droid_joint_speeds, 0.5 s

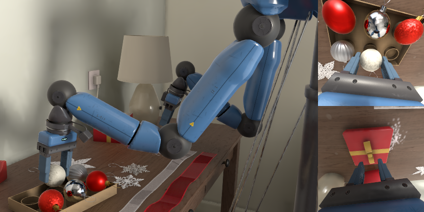R joints -6 0 133 -1 -114 2, 449 -179 98, 33 2 -94, -7 100 0, 40. L joints 20 27 92 0 -112 -35, 569 392 67, 11 4 -99, 25 97 7, 60. Torso joints 591. Camera -16 1193 468, 33 -92 -21, -94 -34 3

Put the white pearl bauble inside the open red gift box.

[0.00, 0.00, 0.00, 0.00, 0.00, 0.00, 0.57, -0.22, -0.07, 0.60, 0.06, -0.07, 0.32, 0.39, 0.000]
